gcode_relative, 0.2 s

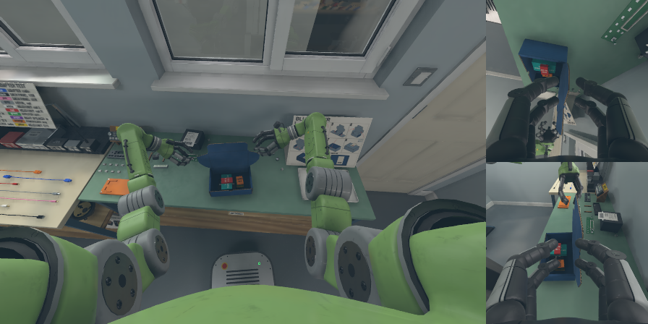R 577 -103 271, -2 87 -48, 100 2 -1, 26, tips 18 -21 147, 18 21 147, -18 20 146, -18 -20 146. L 593 235 201, 9 -65 -76, 98 18 -4, 26, tips 18 21 147, 18 -21 147, -18 -21 147, -18 21 146. Base. Camera 105 -4 853, 56 -4 -83, -6 -100 0

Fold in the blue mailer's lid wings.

T1 G91 G1 X19.4 Y3.4 Z-3.1 A3.3 B0.2 C-0.2 S26.2
T2 G91 G1 X6.9 Y-8.3 Z4.9 A-1.7 B-2.0 C-7.1 S25.7
